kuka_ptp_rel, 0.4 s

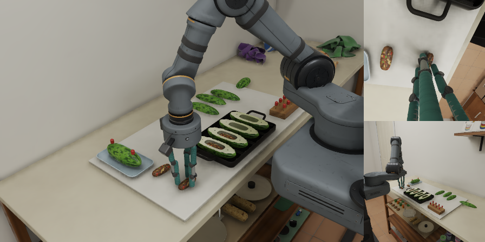R joints 27 -80 38 118 -8 28 79, 399 190 35, 0 -1 -100, -54 -84 1, 33. Torso joints 806. Base. Camera -132 727 671, 61 -61 -51, -73 -68 -6

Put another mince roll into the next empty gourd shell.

PTP_REL {A1 0.17, A2 0.95, A3 -5.40, A4 1.41, A5 -1.10, A6 4.53, A7 -6.87}
GRIP(31.9)
